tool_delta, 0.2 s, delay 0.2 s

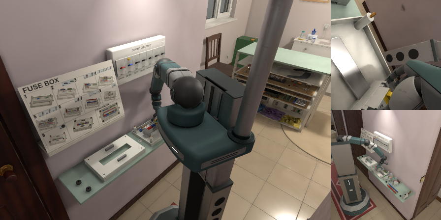R -41 879 1123, -41 90 -17, 74 22 -63, 40, tips 19 11 125, 17 88 125, 6 45 63. Base. Camera 936, 1 56 83, 100 -3 0

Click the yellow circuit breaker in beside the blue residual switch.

R495513476509498484516t496486499i498506500m500499506 B500500500
